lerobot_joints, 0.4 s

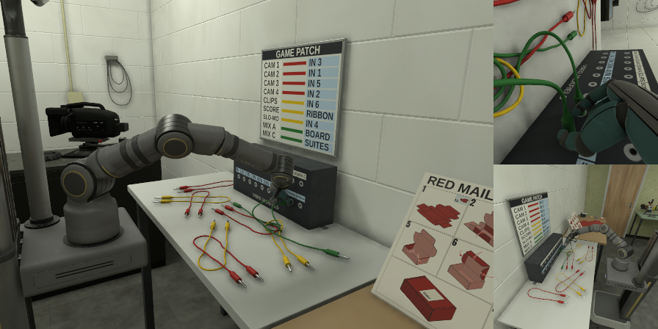R joints 42 58 36 67 27 50 -144, 644 -82 74, 62 2 -79, -1 100 2, 12, tips 14 25 103, 13 61 105, 6 37 56. Torso joints 534. Base. Camera -19 -925 459, 50 83 -24, 86 -51 1
{"j1.pos": 42.0, "j2.pos": 57.8, "j3.pos": 35.5, "j4.pos": 66.5, "j5.pos": 27.4, "j6.pos": 50.1, "j7.pos": -144.1, "grip.pos": 15, "thumb_x.pos": 14.4, "thumb_y.pos": 24.6, "thumb_z.pos": 102.7, "index_x.pos": 13.2, "index_y.pos": 61.3, "index_z.pos": 105.0, "middle_x.pos": 5.6, "middle_y.pos": 36.6, "middle_z.pos": 55.9, "t1.pos": 533.9, "forward.pos": 0.0, "left.pos": 0.0, "turn_left.pos": 0.0}

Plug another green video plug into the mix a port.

{"j1.pos": 44.1, "j2.pos": 51.9, "j3.pos": 36.0, "j4.pos": 72.8, "j5.pos": 29.1, "j6.pos": 46.5, "j7.pos": -141.4, "grip.pos": 21, "thumb_x.pos": 13.1, "thumb_y.pos": 18.7, "thumb_z.pos": 104.2, "index_x.pos": 12.7, "index_y.pos": 59.9, "index_z.pos": 105.0, "middle_x.pos": 5.6, "middle_y.pos": 36.2, "middle_z.pos": 61.3, "t1.pos": 533.9, "forward.pos": 0.2, "left.pos": -0.2, "turn_left.pos": 0.0}
